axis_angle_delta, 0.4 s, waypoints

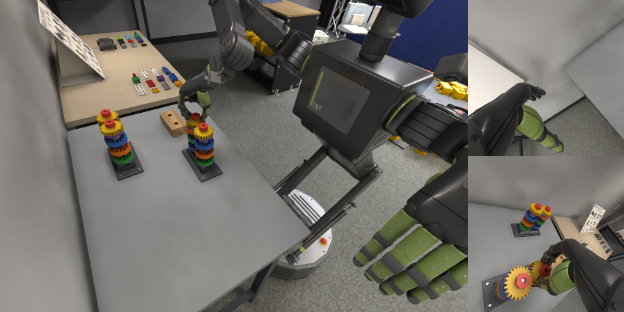R 457 -190 180, 1 0 -100, 67 -74 1, 29, tips 15 25 124, 23 68 126, 6 69 125, -10 40 63, -21 39 59. L 417 326 309, 0 0 -100, -100 0 0, 96, tips 15 12 123, 21 -106 124, 4 -106 125, -13 -107 122, -28 -104 102. Base. Camera 669 310 565, -42 -57 -71, -84 53 7

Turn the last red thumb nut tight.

right position: -0.3 0.1 0.0; rotation: 0.00 0.00 1.00 49.3; gripper: 2.8; thumb: 0.0 -0.1 0.0; index: 0.0 0.0 0.0; middle: 0.0 -0.1 0.0; ring: 0.0 0.0 0.2; little: 0.0 0.0 0.0
left position: 0.0 0.0 0.0
base: 0.0 0.0 0.0
